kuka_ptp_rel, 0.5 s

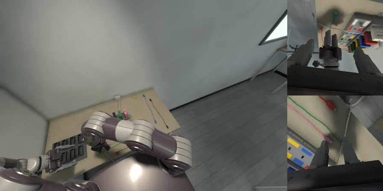R joints -52 63 16 77 -7 28 5, 337 147 74, 0 -9 -100, -80 60 -6, 34. L joints 49 31 41 94 -135 -52 3, 321 302 194, 16 -66 -73, 99 8 13, 94. Torso joints 844. Base. Camera 14 -27 911, 61 -26 -75, -39 -92 0

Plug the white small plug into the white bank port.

R: PTP_REL {A1 -1.79, A2 4.18, A3 0.29, A4 -2.23, A5 13.49, A6 5.95, A7 7.63}
